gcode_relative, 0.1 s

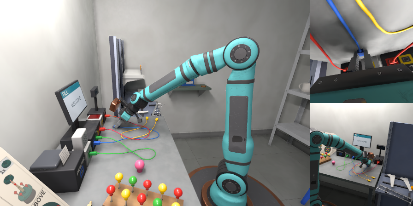R 504 -513 778, 55 -33 -77, 50 86 -1, 16. Camera 703 370 1249, -43 -83 -34, -89 45 3

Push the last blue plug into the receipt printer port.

G91 G1 X4.0 Y10.5 Z11.7 A-0.1 B-0.3 C0.5 S0.4
